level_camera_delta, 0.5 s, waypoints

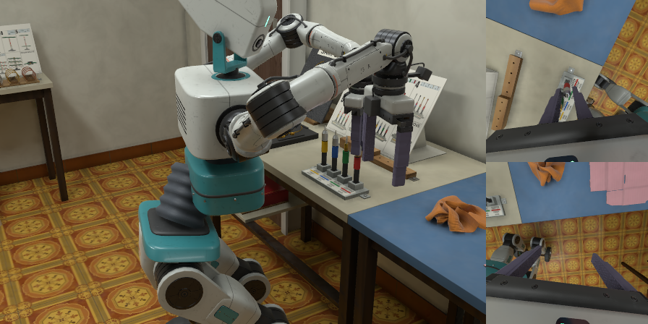R 288 475 1092, 0 100 0, 25 0 -97, 128. L 314 581 1474, 0 100 0, -52 0 -86, 28. Base. Camera 718, -1 39 92, 100 2 0

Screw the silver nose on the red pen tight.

R500500500 L500502500500523500472 B500500500
